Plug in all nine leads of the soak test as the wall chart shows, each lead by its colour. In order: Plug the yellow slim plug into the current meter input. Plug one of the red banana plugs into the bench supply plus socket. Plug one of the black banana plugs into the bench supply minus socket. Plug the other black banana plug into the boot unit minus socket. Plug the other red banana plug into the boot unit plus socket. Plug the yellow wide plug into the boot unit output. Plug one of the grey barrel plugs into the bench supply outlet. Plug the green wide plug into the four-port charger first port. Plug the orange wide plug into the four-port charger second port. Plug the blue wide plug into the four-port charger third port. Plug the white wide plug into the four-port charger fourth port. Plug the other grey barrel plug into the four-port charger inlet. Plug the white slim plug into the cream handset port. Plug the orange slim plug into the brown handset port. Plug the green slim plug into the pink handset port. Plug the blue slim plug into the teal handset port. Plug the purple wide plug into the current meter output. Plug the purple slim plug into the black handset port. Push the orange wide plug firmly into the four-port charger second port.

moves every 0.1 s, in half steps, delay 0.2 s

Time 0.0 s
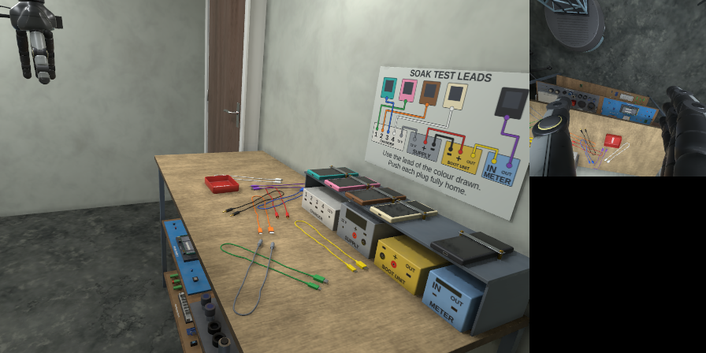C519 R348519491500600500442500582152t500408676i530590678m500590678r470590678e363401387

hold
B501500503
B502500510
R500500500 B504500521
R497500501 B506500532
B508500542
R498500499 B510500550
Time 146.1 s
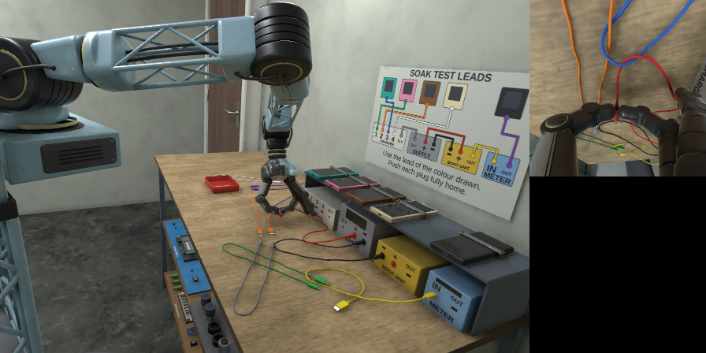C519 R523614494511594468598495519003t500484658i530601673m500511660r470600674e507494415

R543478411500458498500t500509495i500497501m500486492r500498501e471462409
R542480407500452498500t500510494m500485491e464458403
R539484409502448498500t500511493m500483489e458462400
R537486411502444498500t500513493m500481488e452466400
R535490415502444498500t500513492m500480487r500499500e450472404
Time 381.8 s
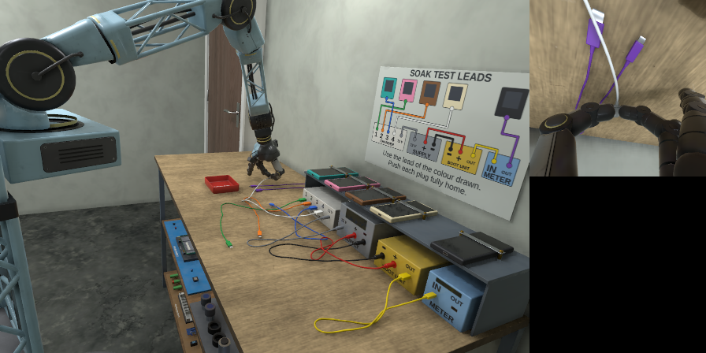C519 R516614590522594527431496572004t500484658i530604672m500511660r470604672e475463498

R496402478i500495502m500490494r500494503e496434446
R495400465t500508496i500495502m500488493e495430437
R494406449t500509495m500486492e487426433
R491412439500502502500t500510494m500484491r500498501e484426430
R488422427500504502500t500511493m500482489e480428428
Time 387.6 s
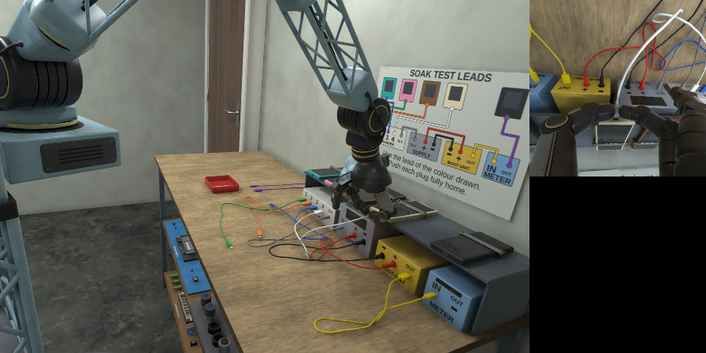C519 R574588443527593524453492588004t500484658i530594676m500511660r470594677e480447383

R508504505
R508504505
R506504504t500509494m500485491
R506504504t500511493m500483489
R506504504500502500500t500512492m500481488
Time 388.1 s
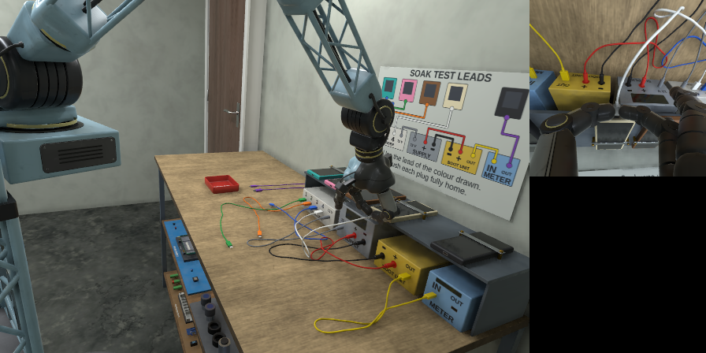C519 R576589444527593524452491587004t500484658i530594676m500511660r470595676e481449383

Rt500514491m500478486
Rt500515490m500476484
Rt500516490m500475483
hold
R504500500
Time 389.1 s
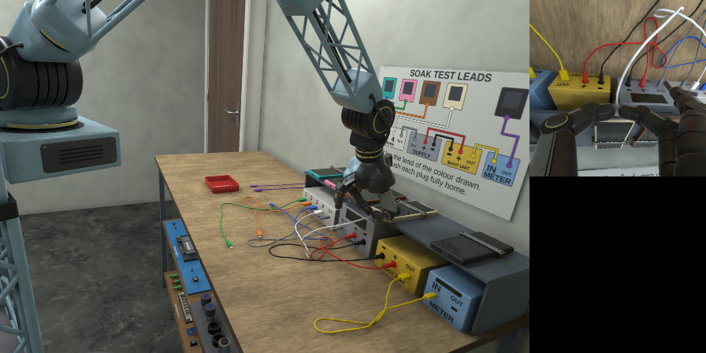C519 R576588443527593526450491586004t500484659i530594676m500511660r470595676e480450380

Rt500508494i500496502m500488493r500496501
Ri500498501r500498501
Ri500501500r500501500
Rm500489494r500502499
hold
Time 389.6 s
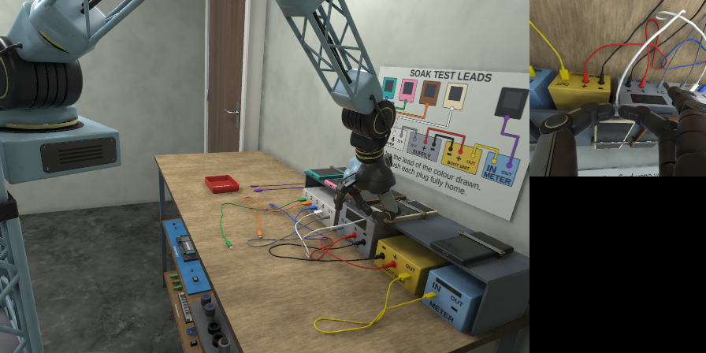C519 R575589443527593526449491586004t500484659i530592677m500511660r470592677e480450380

hold
hold
hold
R500498502
hold
R502500502i500501499r500501500
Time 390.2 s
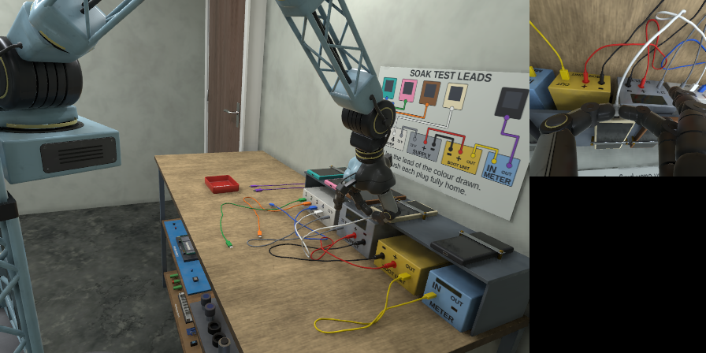C519 R575589443527593526449491586004t500484658i530593677m500511661r470593677e480450380

hold
hold
hold
hold
hold
hold
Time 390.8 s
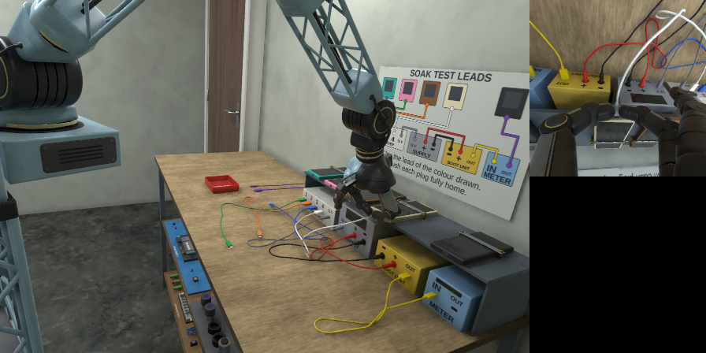C519 R576588443527593526449491586004t500484658i530594676m500511661r470594677e480450380

R500500502
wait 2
R502500502
R504500502
R504500502
R506500502t500509495m500487492
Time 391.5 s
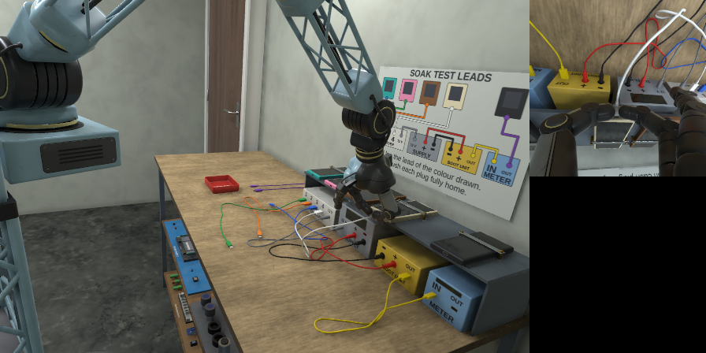C519 R576588444527593526449491586004t500484658i530594676m500511661r470594677e481450380

Rt500510494m500484491
Rt500512493m500482489
Rt500513492m500480487
R504500502t500515490m500478485
Rt500516489m500476483
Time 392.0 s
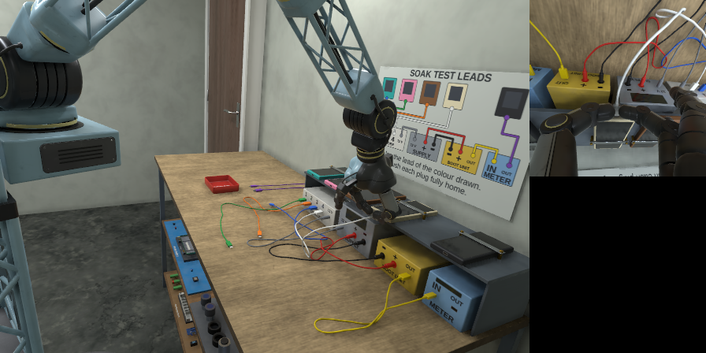C519 R576588444527593526449491586004t500484658i530594676m500511661r470594677e481451380

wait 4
R506498502
R506498500
R508498501
R508498503
R510498503
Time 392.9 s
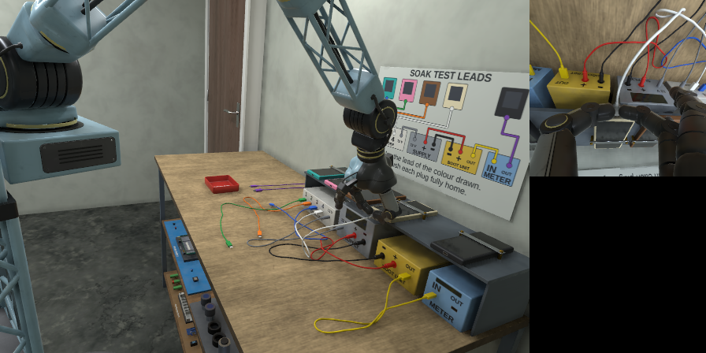C519 R576588444526593526449491586004t500484658i530594676m500511661r470594676e481451380

R512498505
hold
R508500505
hold
R502500504
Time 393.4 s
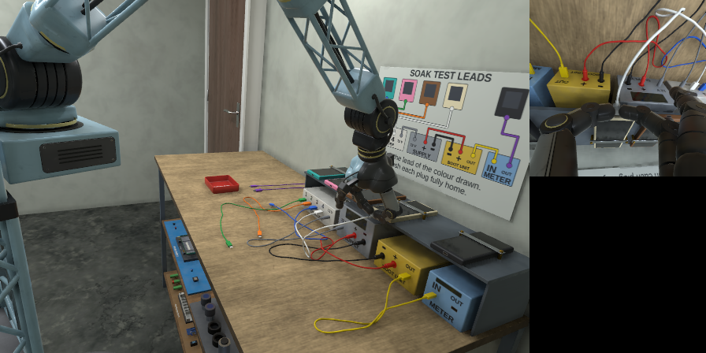C519 R577588444526593526449491586004t500484658i530594676m500511661r470594676e481451380

hold
R502500506
hold
hold
R502500504t500508495m500487492
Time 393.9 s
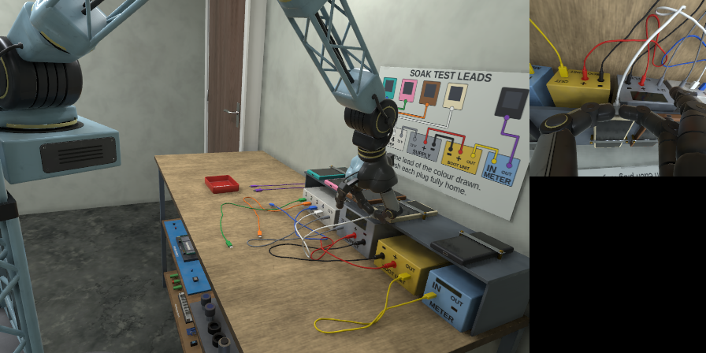C519 R577588444527593526450491586004t500484658i530594676m500511661r470595676e481451381

R502500502t500499500m500499500
R502500500m500501500
R500500498t500499500
R490500495502498506500t500499500m500502500
R483502493505498510500t500498500i500502499m500502500r500502499
R483508493507498513500t500495500i500509496m500506500r500509496
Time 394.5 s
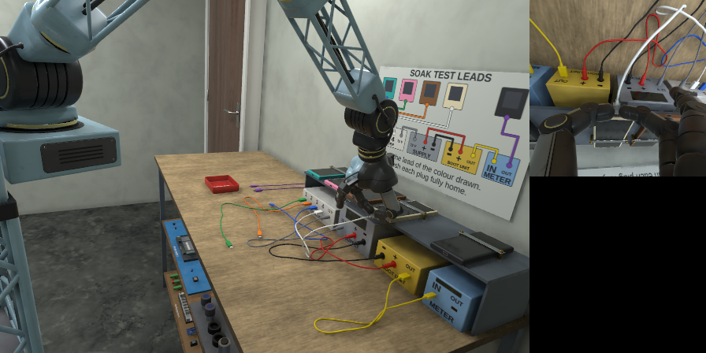C519 R576588444525593526449490585006t500483658i530594676m500512661r470595676e481452379

R486512497507496511500t500492500i500516492m500509500r500517491
Rt500494500i500517490r500521487
R498502500t500497500i500516489r500518487
R498500500500500502500i500513490r500512491
Ri500511492m500501499r500507494
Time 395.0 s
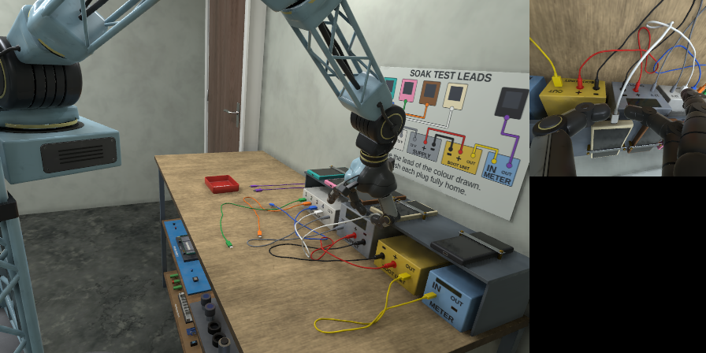C519 R573590443518593531448483584022t500476658i530613666m500521661r470616664e481457373

R500500500i500506496m500500499r500504496
Ri500503498
Rr500503497
Rr500503497
Rr500503497
hold
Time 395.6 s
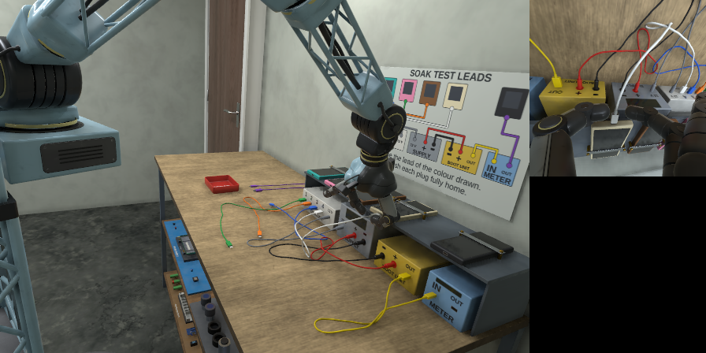C519 R573590443517594531448482584022t500476658i530624657m500522660r470619662e481457373

Rr500503497
Rr500503497
Rt500502500m500498500r500507494
R502502502t500505500m500495500r500508493
Rt500505500
R500502502t500504500m500495500
Rt500504500m500495500
R500500500m500495500
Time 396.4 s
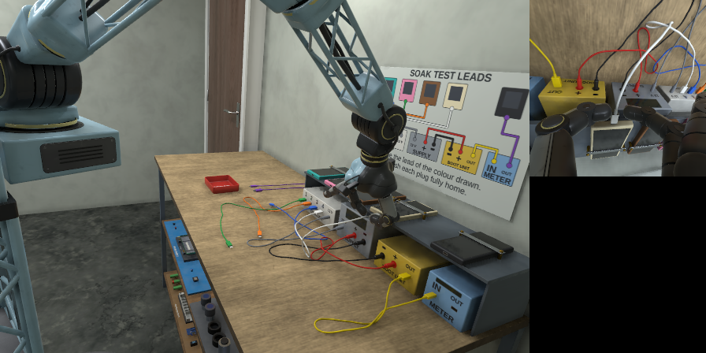C519 R573590443517594531448482584015t500479658i530624657m500518660r470621661e481457373

Rt500504500m500495500
Rt500504499m500495500
R500500502t500504499m500495500
R502500504500500498500t500501499m500498499
Rt500503498i500498502m500495497r500501499
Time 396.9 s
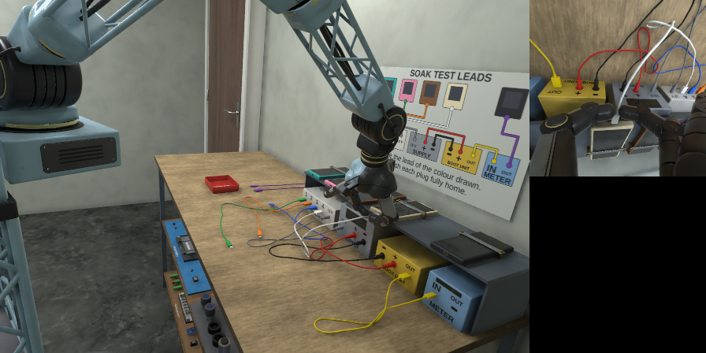C519 R574590443517594531448482584004t500484658i530624657m500511660r470621661e482457373

R504500504t500505497i500493506m500492495r500496503
R508500505i500491508m500491495r500493505
R509500507t500506497i500491507m500491495r500493505
R511498507t500506497i500491507m500490494r500496503
R513498509t500507497i500494504m500489494
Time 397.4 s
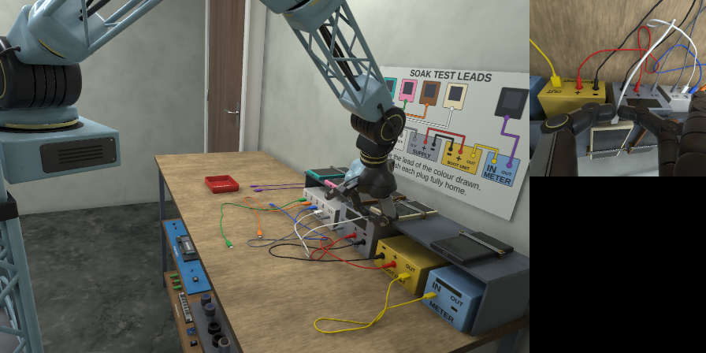C519 R574591444518593531448482584001t500485657i530619662m500509660r470614666e482457374

R513500509r500501499
Ri500499501
Ri500496502
hold
hold
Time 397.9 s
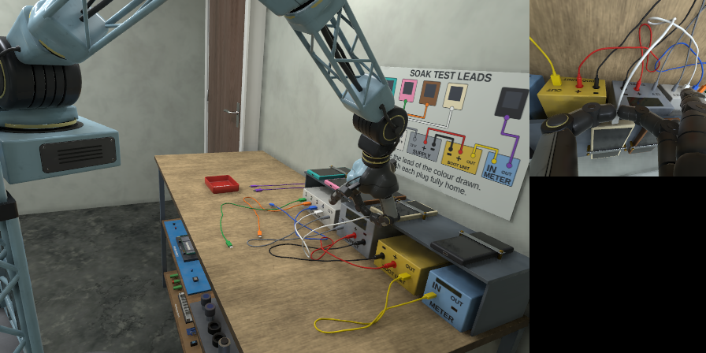C519 R575591444518593531449482584000t500486657i530609670m500509659r470605672e482458374

R511498511i500495502r500504497
R513498513i500495503
Ri500494503
hold
hold
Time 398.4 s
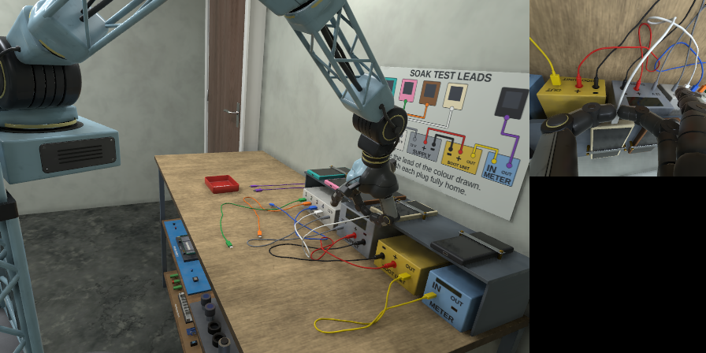C519 R575591444518593531449482584000t500486657i530601674m500509659r470602674e482458375

R509498509t500505498i500502499m500491495r500508495
R508498505t500500499i500513493m500499498
R506498502t500494501i500519489m500507500r500515489
R502498500t500492502i500516489m500510501r500518486
Rt500492502i500512491m500510501r500516487
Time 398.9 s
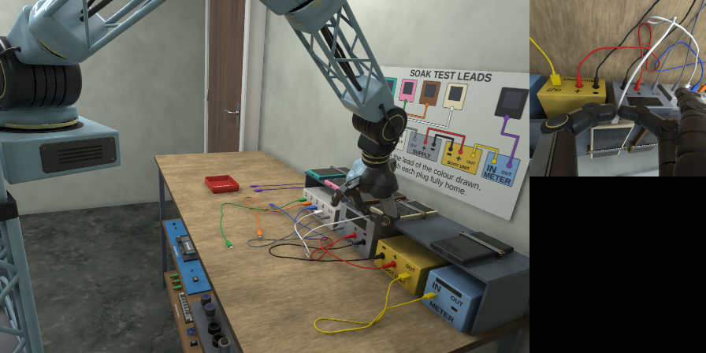C519 R575591444518593531449482584002t500485656i530606671m500511659r470608671e482458374

R496498498500500500500t500494501i500510491
R486484495t500498500m500502500r500505496
R475472492i500504496r500504497
R458472493500506500500m500499500r500502498
R446484494500514500500t500501500
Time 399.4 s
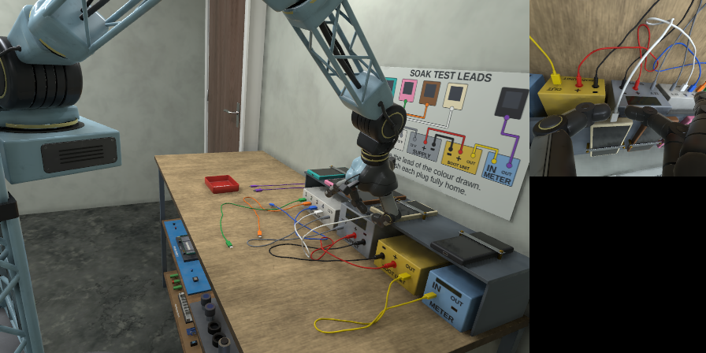C519 R574588444519593531448483584021t500477658i530623658m500521660r470623658e481457374

R434496497500524500500
R426504500498534500500r500502498
R431506504498538500500r500503497
R443508507498538500500e484430597
R451510506498538500500e488442601
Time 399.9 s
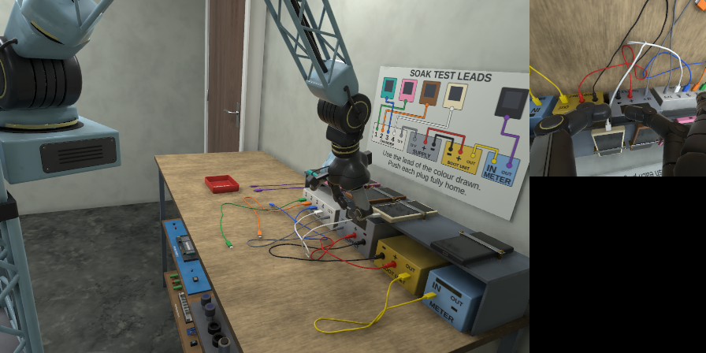C519 R558586442525593526467483593019t500478658i530624657m500520660r470622659e473440380

R461508507496532500500e492456596
R471506512496526500500
R477506510498524500500
R479506510498522500500
R477506512498522502500
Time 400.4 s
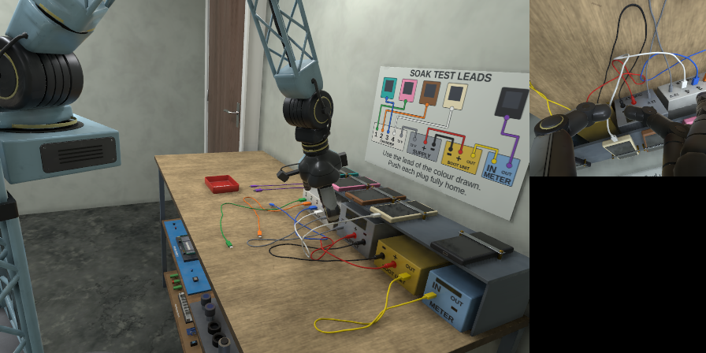C519 R547589444532593516495484599019t500478658i530624657m500520660r470622659e470426404

R481506514496522502500
R483508513496522500500
R483506515498522500500
R483506515498522500500
R483506513498522500500
